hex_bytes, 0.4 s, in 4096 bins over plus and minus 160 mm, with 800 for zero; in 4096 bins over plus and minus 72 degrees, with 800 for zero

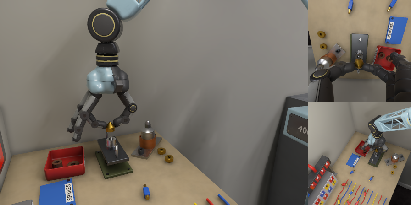R -130 251 594, -2 100 -2, -91 -3 -42, 18, tips 0 -23 159, 30 95 176, 0 18 161, -30 103 173. Camera 368, 0 29 96, 100 0 0

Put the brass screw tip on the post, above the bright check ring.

85F80683A80080180EFAB800800800800800800800800800800800800
